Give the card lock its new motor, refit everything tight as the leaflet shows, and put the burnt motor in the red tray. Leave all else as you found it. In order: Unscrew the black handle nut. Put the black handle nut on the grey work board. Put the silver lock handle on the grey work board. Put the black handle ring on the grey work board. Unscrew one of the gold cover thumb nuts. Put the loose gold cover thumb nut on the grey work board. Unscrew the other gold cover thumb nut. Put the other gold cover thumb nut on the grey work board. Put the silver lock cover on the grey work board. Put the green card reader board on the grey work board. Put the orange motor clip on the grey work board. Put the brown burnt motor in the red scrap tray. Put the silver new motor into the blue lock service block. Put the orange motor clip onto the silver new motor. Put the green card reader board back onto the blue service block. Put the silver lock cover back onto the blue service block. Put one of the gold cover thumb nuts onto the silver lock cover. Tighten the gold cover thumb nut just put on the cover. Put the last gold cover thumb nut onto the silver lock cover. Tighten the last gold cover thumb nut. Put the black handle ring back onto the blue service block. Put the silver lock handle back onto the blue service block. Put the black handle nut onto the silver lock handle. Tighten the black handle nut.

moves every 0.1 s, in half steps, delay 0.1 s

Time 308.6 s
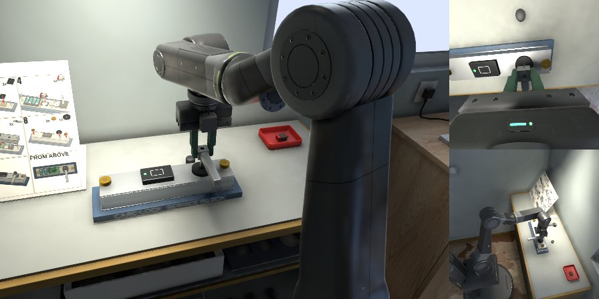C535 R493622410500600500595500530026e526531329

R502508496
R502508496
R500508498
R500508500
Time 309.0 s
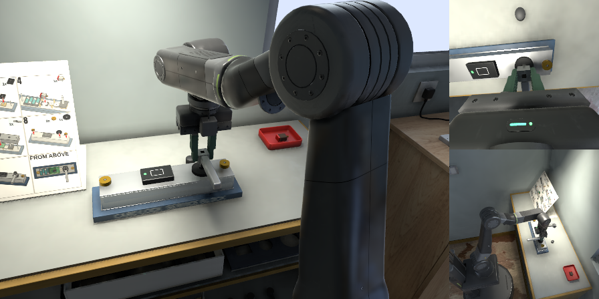C535 R493624409500600500595500530026e526532329

R502508498
R502508498
R502508498
R500508498
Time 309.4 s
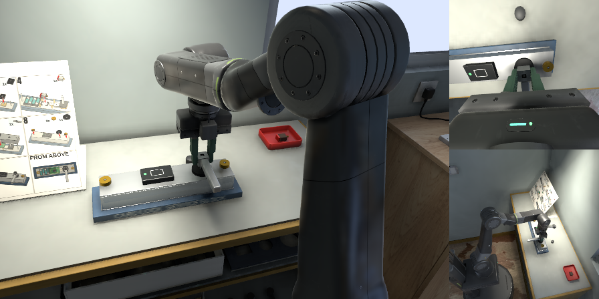C535 R493626409500600500595500530026e525532330

R500508498
R502508498
R502508498
R500508498
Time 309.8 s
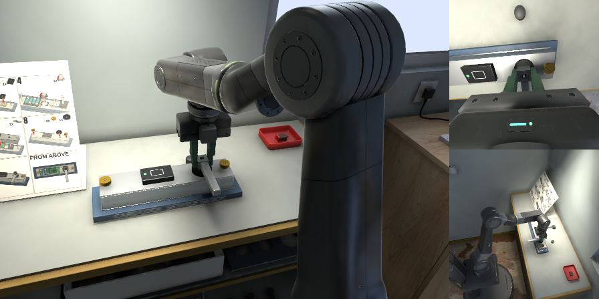C535 R493628409500600500595500530026e525532331

R500506498
R502500498
R502498498
hold
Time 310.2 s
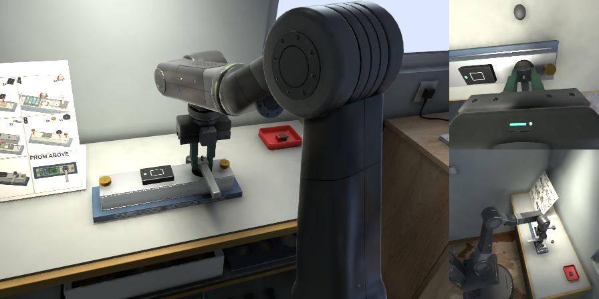C535 R493629409500600500595500530026e525532331

hold
R500498498500500500513
hold
hold
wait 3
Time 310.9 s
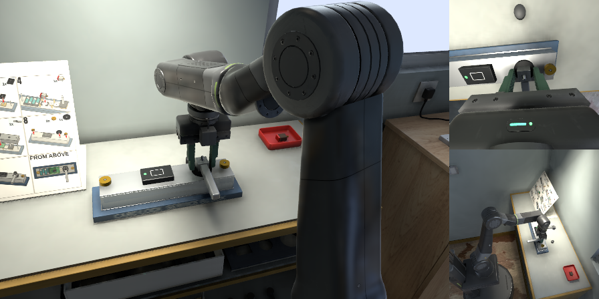C535 R493629409500600500595500530039e525532331

R502488498
R502470498
R500462504500490500500
R496468516500470500500
R491482533500446500500
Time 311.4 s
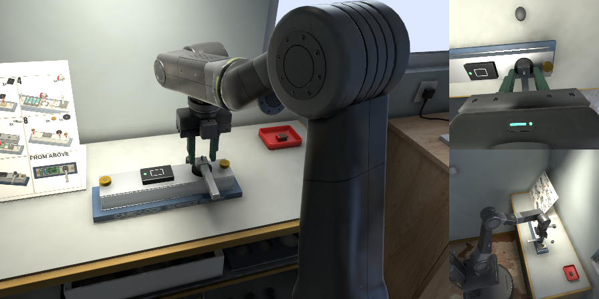C535 R493624410500600500594500533039e526532330

R485498547500420500500
R482510557500404500500
R482518558500398500500
R482526558502398500500
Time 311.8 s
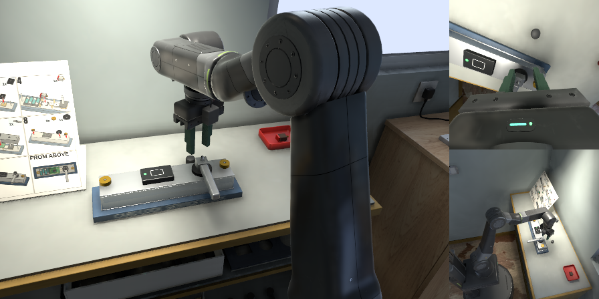C535 R490623420500600500562500578039e522536338

R482534558502398500500
R485538551500410500500
R490544541500430500500
R493540525502454500500
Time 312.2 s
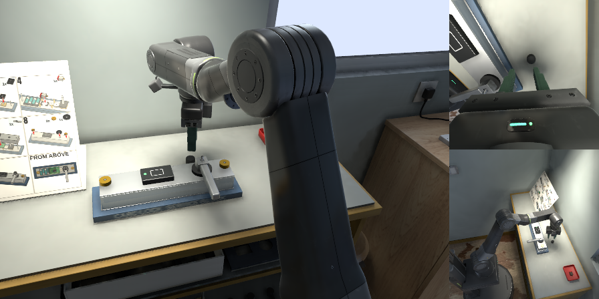C535 R485632434500600499486501599039e515546352

R497530512502476500500
R500516502
R502506498500498502500
hold
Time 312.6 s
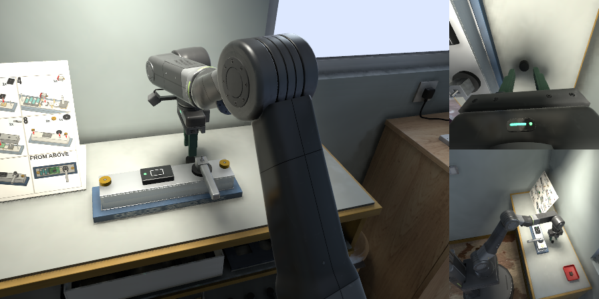C535 R485638436500600500470500595039e514548354

hold
hold
R500510498
R500524498
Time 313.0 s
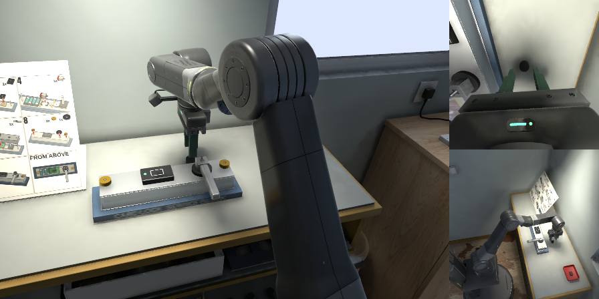C535 R485638436500600500470500595039e514548354

R500532500
R502530500
R502524498
R502518498
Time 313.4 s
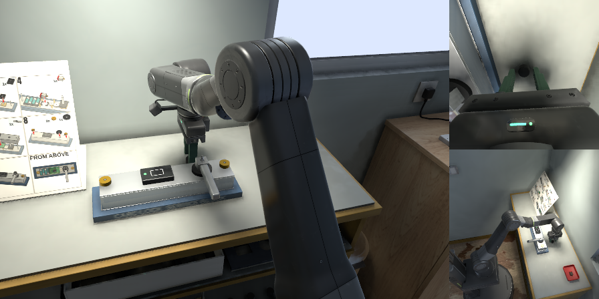C535 R485645436500600499470500595039e513549356

R500508498
R500502498
hold
hold
R502498498502500498461
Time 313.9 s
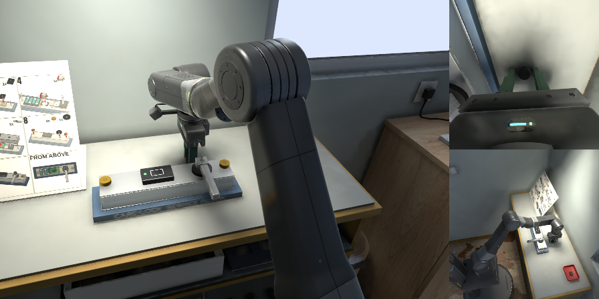C535 R485647436500600500470500595039e512550357

hold
R500498498500500500500
hold
hold
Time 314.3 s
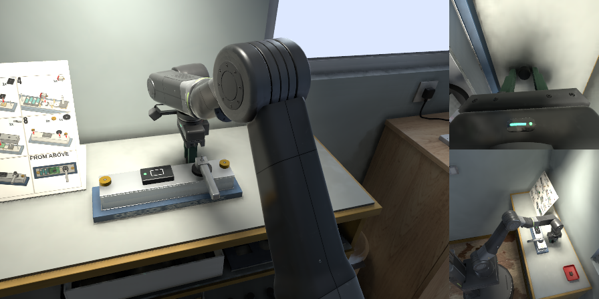C535 R485647436500600500470500595026e512550356

hold
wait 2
R502482496500496500500
R503464492500488500500
R508450481500468500500
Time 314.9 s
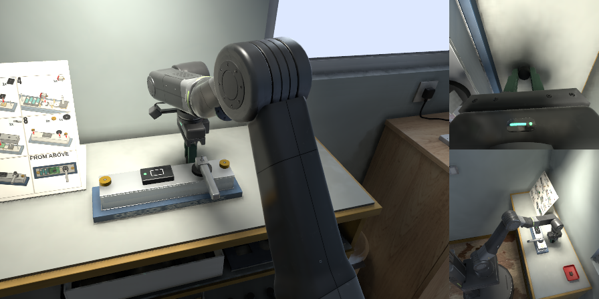C535 R485645436500600500467500595025e513550356

R511444467500446500500
R515434453500426500500
R518428445500412500500
R520430442500406500500
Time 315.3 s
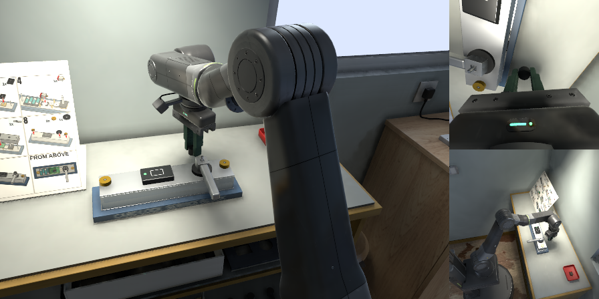C535 R487632428500600501429500570025e517543348

R518434440500402500500
R518442442498404500500
R518454443498408500500
R515478453500422500500
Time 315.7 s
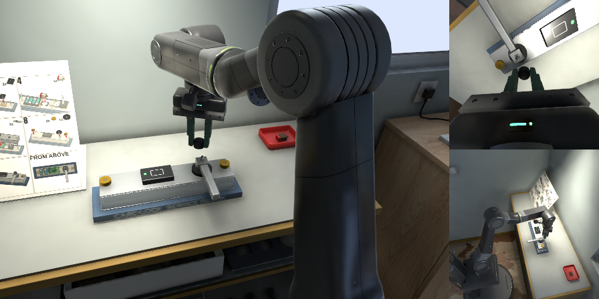C535 R491618415500600500400500504025e524534334

R512498465500440500500
R508512481500466500500
R503516492
R502510496
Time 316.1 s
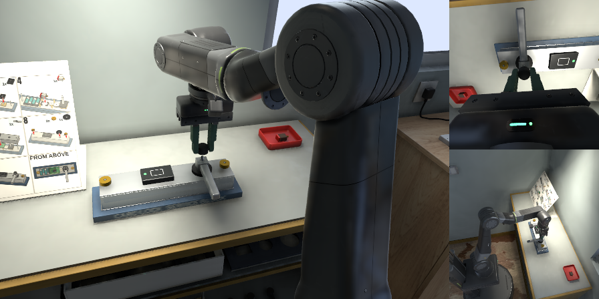C535 R493619409500600500405500467025e527531328

R502502498
R500500500500500500500
R500500500
hold
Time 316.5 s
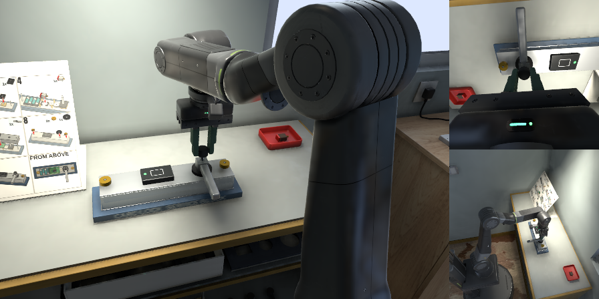C535 R493620409500600500405500467025e527531328

R502500498
R502504498
R500508498
R500508498
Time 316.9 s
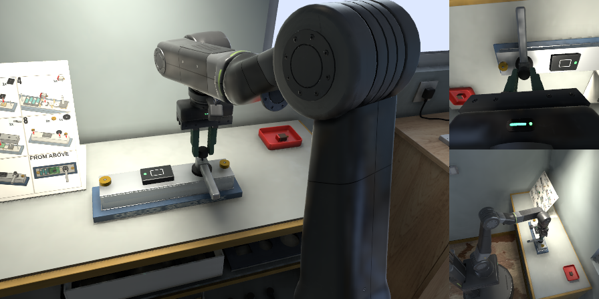C535 R493620409500600500405500467025e527531328

R500508498
R502508498
R502508498
R502506498
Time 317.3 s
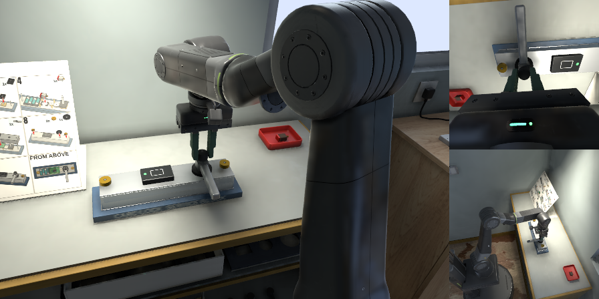C535 R493623409500600500405500467025e526531329

R502498498
R500498498
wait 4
R500498498500508500500
R500498498500550500500
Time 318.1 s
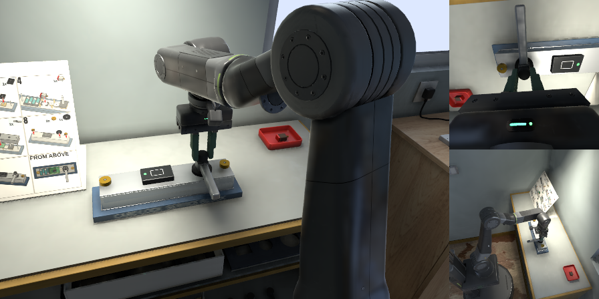C535 R493623409500600500405500468025e526531329

R500498498500594500500
R502498498500612500500
R502498498500616500500
R502498498500616500500
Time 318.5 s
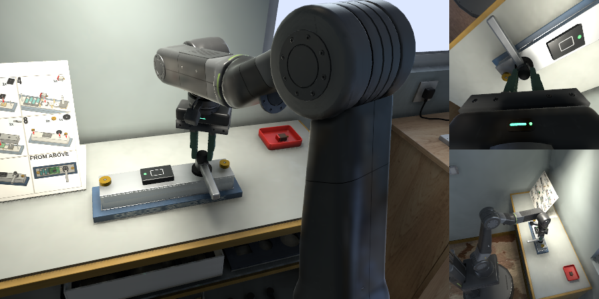C535 R493623409500600500403500526025e526531329

R502498498500616500500
R502498498500616500500
R502498498500616500500
R504498496500616500500
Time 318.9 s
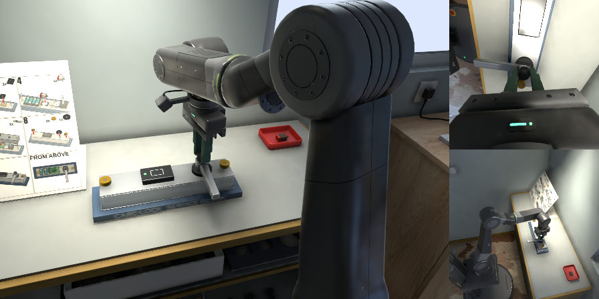C535 R493623409500600500459500591025e526531329

R504498496500618500500
R504498496500618500500
R504498496500616500500
R505498494500616500500
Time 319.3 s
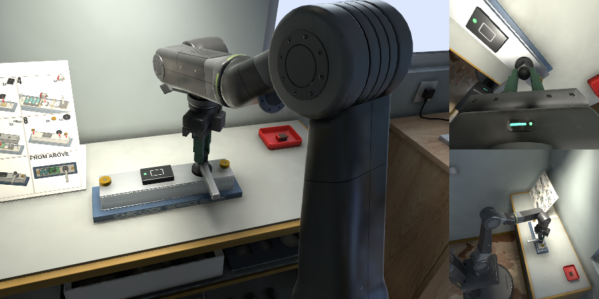C535 R493623410500600500546500589025e526531329

R503498494500616500500
R503498494500616500500
R503498494500616500500
R503498494500616500500
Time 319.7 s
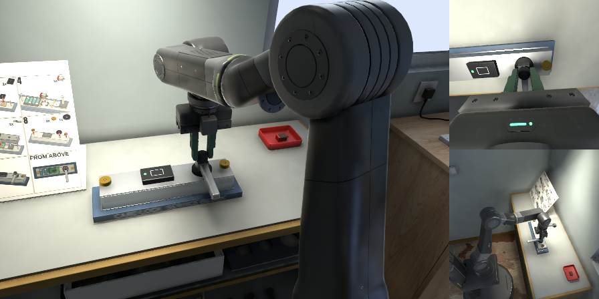C535 R493623410500600500600500510025e526531329

R503498494500618500500
R501498494500618500500
R501498494500616500500
R501498494500616502500
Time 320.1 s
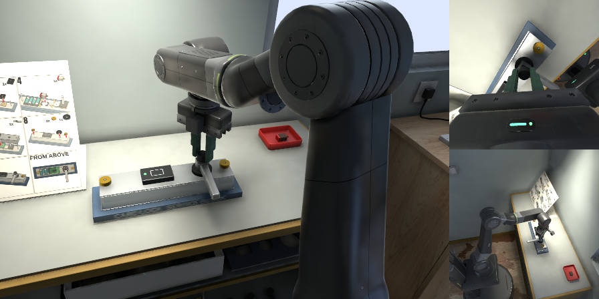C535 R493623410500600500577500437025e526531329

R501498494500616502500
R500498496500616500500
R500498496500616500500
R498498496500616502500
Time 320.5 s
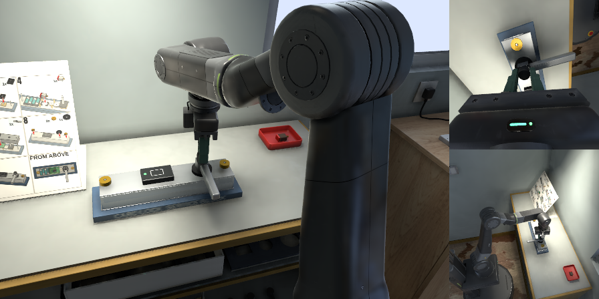C535 R493623409500600500500500400025e526531329

R498498496500608500500
R500498496500568500500
hold
R500498498500504500500
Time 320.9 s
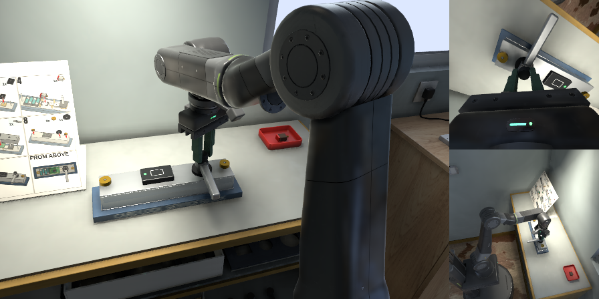C535 R493623409500600500433500426025e526531329

hold
hold
R500498498500498500510
hold
hold
